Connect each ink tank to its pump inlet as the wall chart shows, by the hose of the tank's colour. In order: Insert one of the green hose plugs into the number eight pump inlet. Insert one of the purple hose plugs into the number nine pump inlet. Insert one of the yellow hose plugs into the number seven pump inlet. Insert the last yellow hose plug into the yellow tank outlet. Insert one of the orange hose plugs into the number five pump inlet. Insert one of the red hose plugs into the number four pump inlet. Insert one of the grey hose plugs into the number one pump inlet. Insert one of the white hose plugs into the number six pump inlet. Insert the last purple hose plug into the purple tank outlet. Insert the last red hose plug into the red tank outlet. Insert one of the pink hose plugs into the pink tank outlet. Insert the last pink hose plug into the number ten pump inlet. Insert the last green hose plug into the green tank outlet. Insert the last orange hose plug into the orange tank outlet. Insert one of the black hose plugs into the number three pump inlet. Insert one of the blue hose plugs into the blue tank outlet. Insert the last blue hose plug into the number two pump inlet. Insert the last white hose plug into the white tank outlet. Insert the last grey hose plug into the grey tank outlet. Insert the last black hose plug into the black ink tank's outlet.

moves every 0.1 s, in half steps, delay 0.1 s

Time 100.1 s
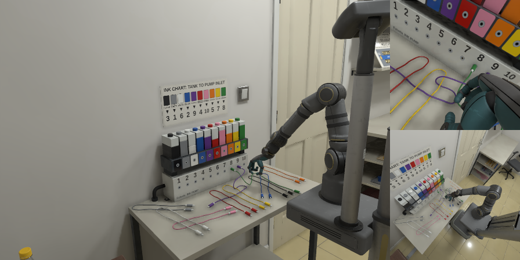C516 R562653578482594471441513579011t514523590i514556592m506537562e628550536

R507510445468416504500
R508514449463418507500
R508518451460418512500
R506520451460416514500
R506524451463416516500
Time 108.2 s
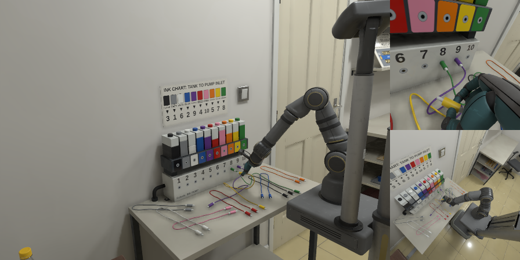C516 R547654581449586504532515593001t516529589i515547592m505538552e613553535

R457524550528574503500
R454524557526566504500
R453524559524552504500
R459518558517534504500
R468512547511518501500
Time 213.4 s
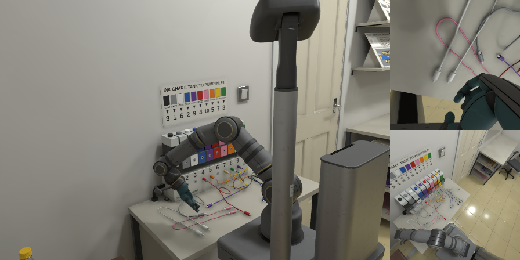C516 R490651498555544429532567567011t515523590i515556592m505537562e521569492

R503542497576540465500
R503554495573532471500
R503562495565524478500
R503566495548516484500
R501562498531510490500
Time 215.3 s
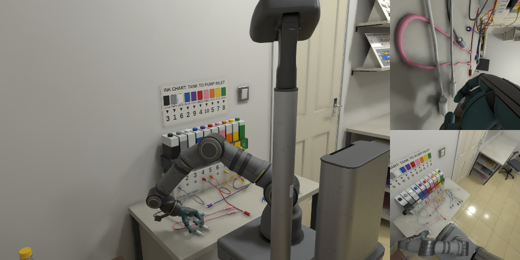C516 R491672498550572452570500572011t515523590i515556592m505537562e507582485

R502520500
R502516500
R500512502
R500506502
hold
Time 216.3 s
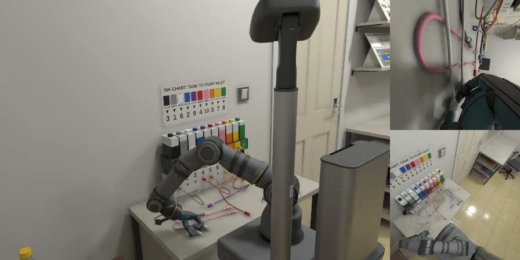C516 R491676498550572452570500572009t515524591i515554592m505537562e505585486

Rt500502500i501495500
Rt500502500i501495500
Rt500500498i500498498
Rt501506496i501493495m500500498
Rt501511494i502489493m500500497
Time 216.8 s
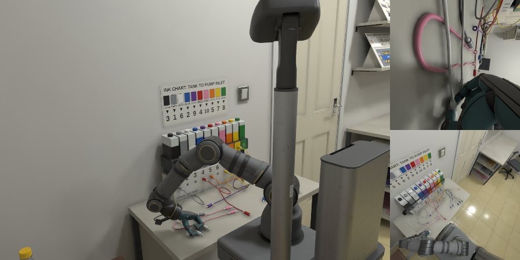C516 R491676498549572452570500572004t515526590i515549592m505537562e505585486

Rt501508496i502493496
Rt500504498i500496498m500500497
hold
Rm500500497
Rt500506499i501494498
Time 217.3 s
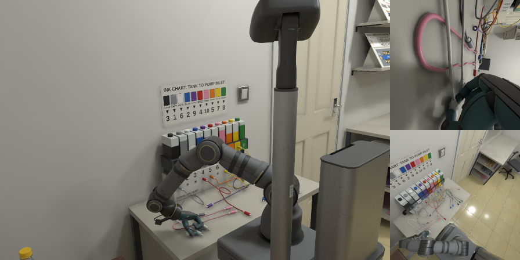C516 R491676498550572452570500572003t515527589i515548591m505537558e505585486

hold
Rm500500498
hold
hold
R502474501t501506497m500501498
R502444501
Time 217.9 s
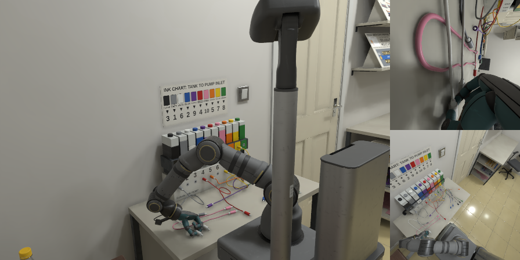C516 R491676498550572452570500572003t515527590i515548592m505537555e505585486

R502408501
R503386503500498502500t501507497i502493496
R504372507501492504500t501508496i502491495
R508368515500484508500t501509495i502490494
R515378525502470516500t501511495i501489494
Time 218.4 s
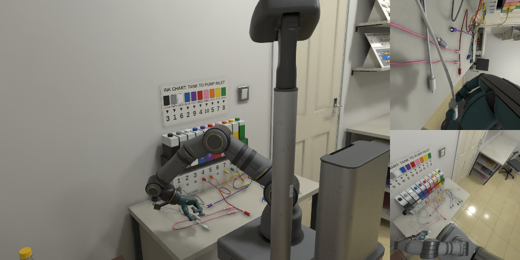C516 R491656498549574453569501573003t515528590i516548592m505538553e512573483

R519394536502456524500t501512494i501488492
R526426547503440528500t501513493i501487491
R528456553504430526500t501511495i500488493
R529484559505426521500t502512494i501487492
R529498559505424519500t502513493i501487491
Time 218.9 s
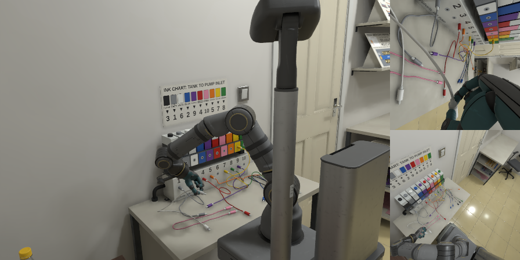C516 R496636507549583472538509592003t515528590i517548592m505538553e531555475

R530510563504422516500
R533516566503422512500
R536520571504424507500
R538524577501426506500
R541528581501428504500
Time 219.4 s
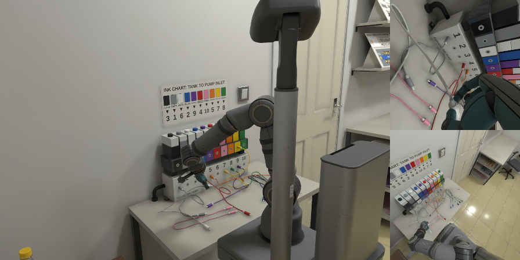C516 R502638522546588503478508597002t515528590i517548592m505538553e548549469

R542530584499432502500
R543530588499434502500
R543528590499436502500
R545530590499436502500
R545530590499436502500
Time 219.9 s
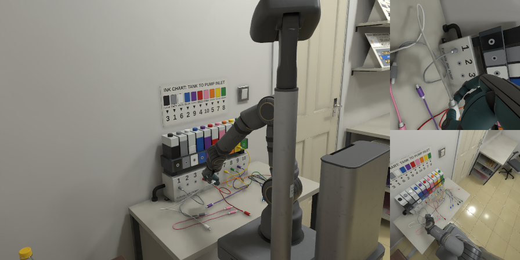C516 R511644541537589526431508572002t515528590i517548591m505538553e554548469

R547528587501432504500
R545526588503430505500
R544524586506426507500
R541526582506426507500e488538600
R538526579508424508500
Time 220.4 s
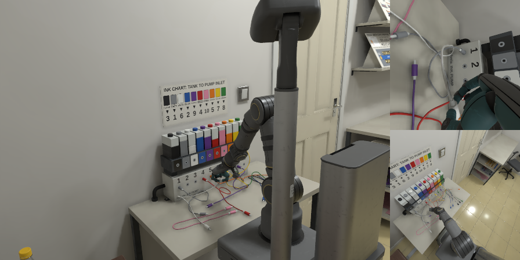C516 R520651561516590541404505527002t515528590i517548591m505538553e550551483

R536526578511424510500
R530526577515424511500
R522526579517426510500
R510524580516434508500
R499522579514444507500
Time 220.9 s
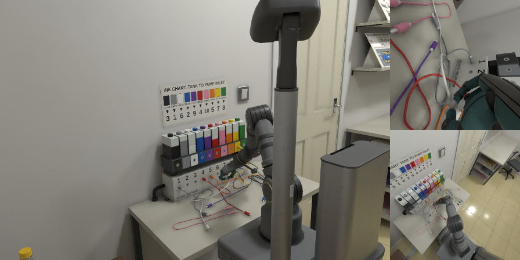C516 R526656579483585549405500469002t515528590i517547591m505538553e551565507

R488518569509460504500
R481514556507476502500t503513494i501488493
R484506535
hold
Rt502511495i501489494
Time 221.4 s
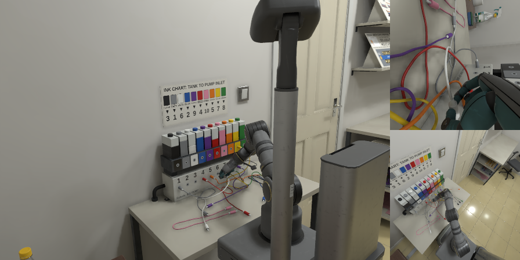C516 R523661593466581547419500442002t516528590i516548591m505538553e552583521

Rt501507497i500493496m500500499
Rt501505498i500494497
hold
Ri501495498
hold
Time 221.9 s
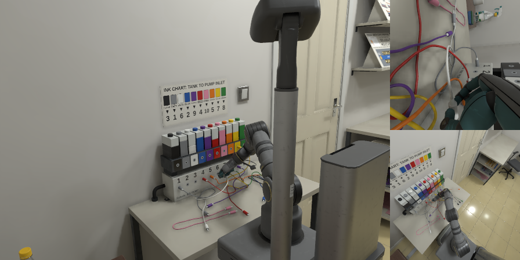C516 R523660594466581548418500442003t517527590i516548591m505538552e552583521

hold
hold
hold
R497498503505488503500
R491498506508478506500t500509496i502491495m500500501
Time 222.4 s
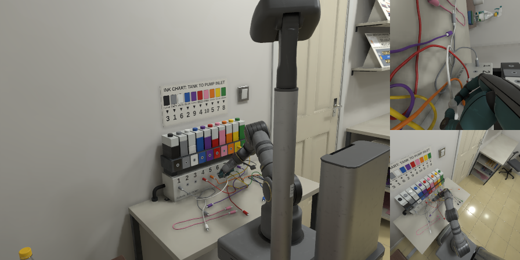C516 R523660594466581548418500442003t517527590i515548592m505538552e552583521

R488498511508480506500t500511495i502490494
R487498516t500512494i502488493
R489498515
R491500513
hold
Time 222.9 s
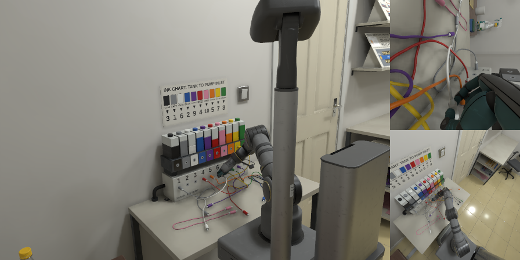C516 R521660596459578547425500434003t516528590i516548592m505538553e553587523

hold
R499498502t500514493i502486492
Rt501517491i503484490
Rt501519489i503483487
R499498502t501522486i504480484
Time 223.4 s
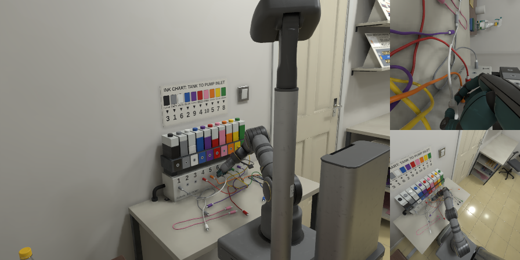C516 R520660597459578547425500434003t517528590i516547592m505538553e552588524

R497498505t502524484i505478482
R494498510
R493498512
R493498514
R495498512
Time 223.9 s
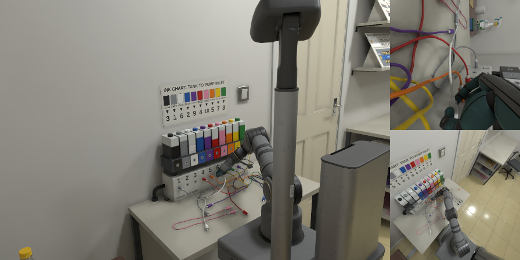C516 R519660597459578547425500434002t518529590i516548592m505538553e552589524

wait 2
Rt499522486
hold
Rt499517490i504482487
R499500504t499506497i501493496
R499500502t500499500i500500501
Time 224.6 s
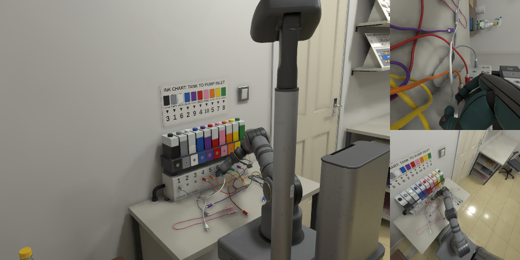C516 R519660598459578547425500434001t519529590i516548592m505538553e552590524

R498500500t500498500i500501500
R498500500t500498500i500501500
R502500500502506501500t500498500i500502500
R505500497503510503500t499494501i500507499m500500501
R509500496505516503500t496493500i499508499m500499505
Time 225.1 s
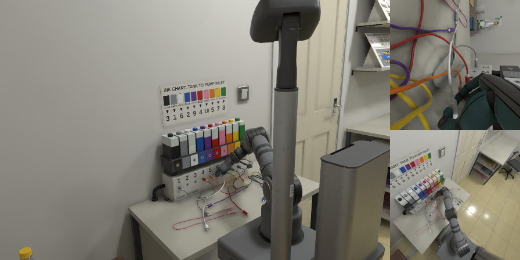C516 R519660598459578548424500435005t520526590i515550592m505538553e552589524

R509500494505514503500t496496500i499505499m500500505
R505500497505510503500t496500500m500500505
Rm500500505
R502500500500502500500
hold
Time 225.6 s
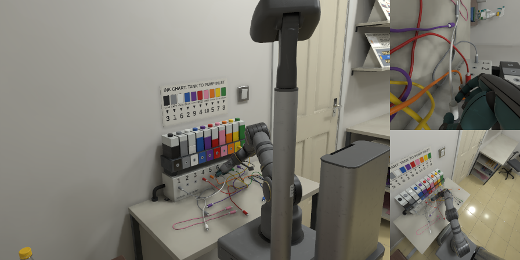C516 R520660597461575554419500442013t515522591i514557591m505537559e553584522

Rm500500501
hold
hold
hold
R498500499
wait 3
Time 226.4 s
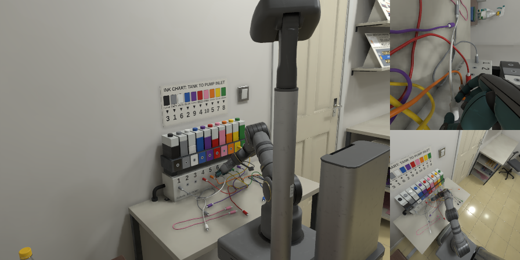C516 R520660597462575554419500442012t515522591i514557591m505537562e552584521

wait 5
Rt500505500i500496501
hold
Ri501495500
Ri501494500
Ri501494500
Rt500501500i500497500
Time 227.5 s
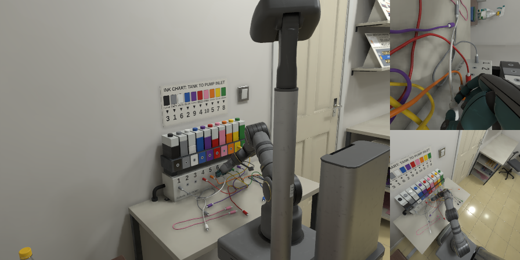C516 R520660597462575554419500442005t515527591i515551592m505537562e552584521

Rt500502498i500496497
Rt501512493i502488492m500500498
Rt503520487i505482486m500500497
Rt503521486i504480485
Rt503523485i502479484m500500497
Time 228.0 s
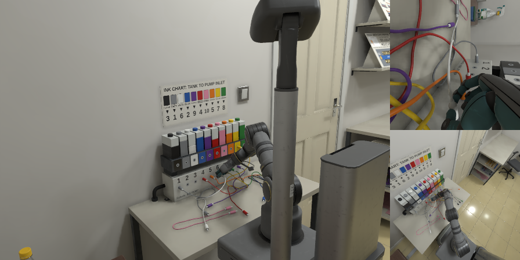C516 R520660597462575554419500442003t515528590i518548591m505537561e552584521

Rt503520488i503481487
Rt503517490i503484490m500500497
Ri503484489
Rt502515491i502486491m500500497
Rt502517489i503484489
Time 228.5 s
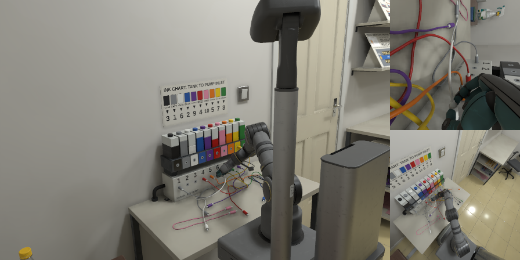C516 R520660597462575554419500442002t515528591i516548592m506537557e552584521

Rt502516490m500500498
R500500500t502512493i502488493m500500498
Rt502513492i502487492m500501498
Rt502516490i503485490
Rt503519488i504482488
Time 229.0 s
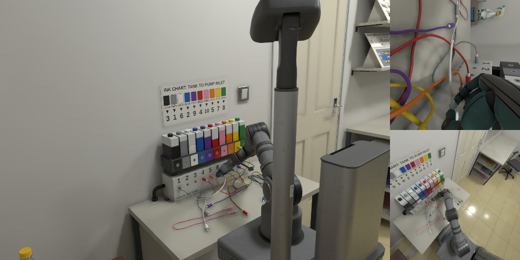C516 R520660597462575554419500442003t515528591i515548592m506537553e552584521

R501498504498500500500t502517490i503484489
R498498507t502513493i502488493
R497498511t502512494
R495500512t502514492i503486491
R497500511t501516491i503484490
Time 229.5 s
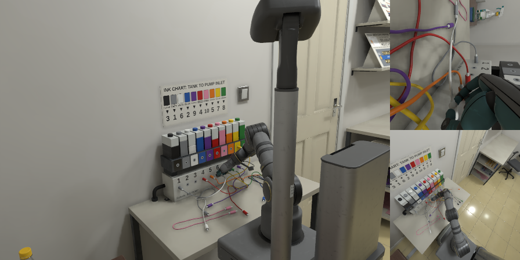C516 R520660597462576553419500442003t515528590i515548592m506538552e552585522

Rt501519489i504482487
Rt501520488i504480486
Rt502522486i505478483
hold
R498500507i505478482
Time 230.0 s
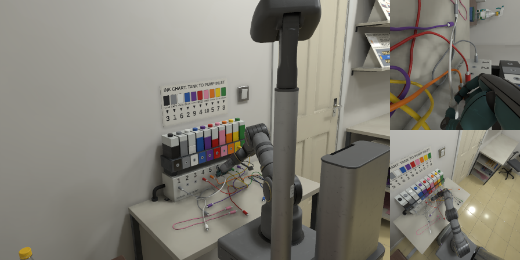C516 R520660598462576553419500442003t517528590i516549592m506538552e552585522

R496500509
R497500511
R495500514
R494500516
R492498518
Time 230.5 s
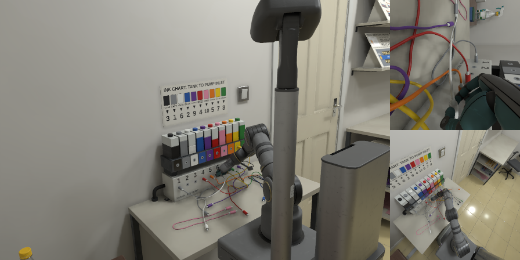C516 R520660598461576553419500441002t517529590i515549592m506538552e552586522

R492498518
R494498518
hold
hold
hold
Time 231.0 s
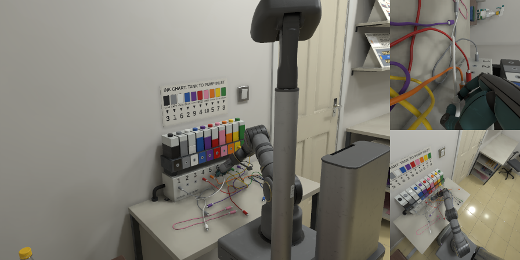C516 R519661599462576553419500441000t519532587i516549592m506538552e552587523

hold
R498494507
R502494500t499518490i505478483
R501494498
hold
hold
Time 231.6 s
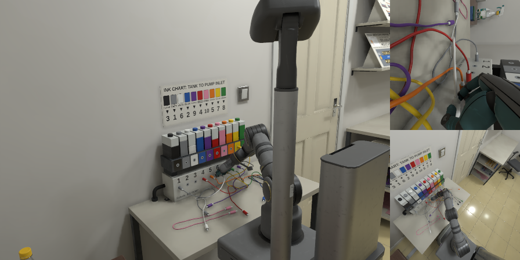C516 R519661598462576553419500442000t518532588i515549592m506538552e552586522

hold
R500498500t500515491i504481487
R498500500t500506497i502492496
Rt500499500i500500501
Rt500499500i500501500
R501500498t500499500i499501499
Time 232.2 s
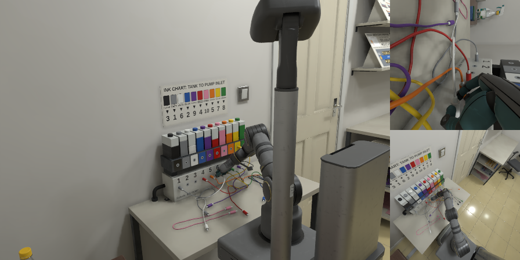C516 R519661598462575553419500442001t518530588i516549593m506538552e552586522

R503498497t500498500i500502499
R505498495t499495501i499505499m500500501
R507496494t498492503i499507499m500499505
R505498495t497494501i499505499m500498506
Rt497498501i499502500m500499506
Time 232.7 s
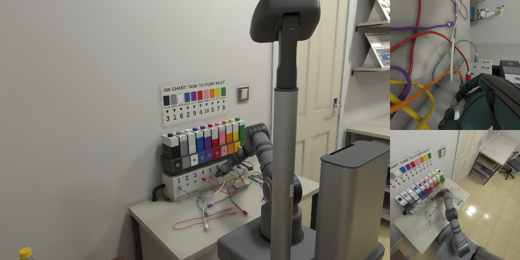C516 R520660598462575553419500442007t518526589i515554592m506538553e552585522

Rm500500505
Ri500499500m500500504
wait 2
R500498500
R498498499
hold
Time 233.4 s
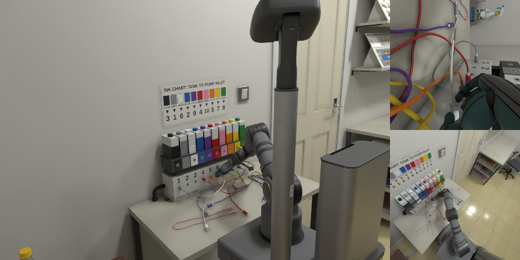C516 R520660597462576553419500442011t515523590i514556592m506536562e552584522

hold
hold
Rt500502500i500497500
Rt500504500i500495500
Rt500504500i501495500
Rt500503500i501495500
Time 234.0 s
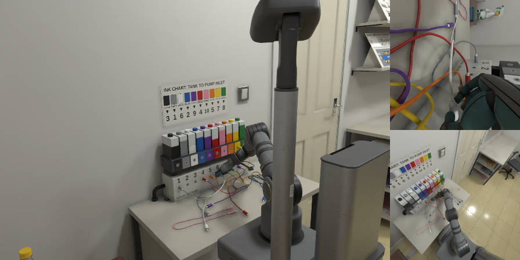C516 R520660597462576553419500442008t515525590i515553592m506536562e552584522

Rt500502500i501495500
Rt500502500i500495500
Rt500501498i500496498
Rt501511494i502489493m500500498
Rt502519488i504482486m500500497
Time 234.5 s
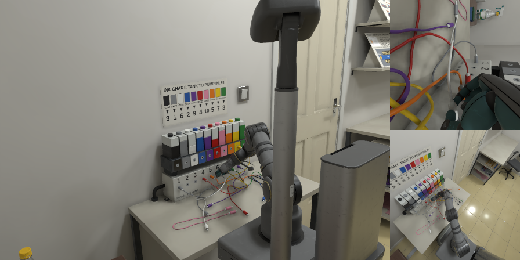C516 R520660597462576553419500442003t514527590i515548592m506536562e552584522

Rt503522486i505481484
Rt503523486i505479484m500500497
Rt503524485m500500497
Ri505478483
Rm500500497
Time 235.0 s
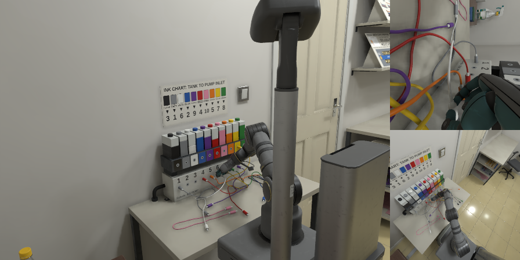C516 R520660597462576553419500442002t515528591i515548592m506536557e552584522

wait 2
R499498502m500501498
R499498504
R498498509
R495498512502500500500
hold
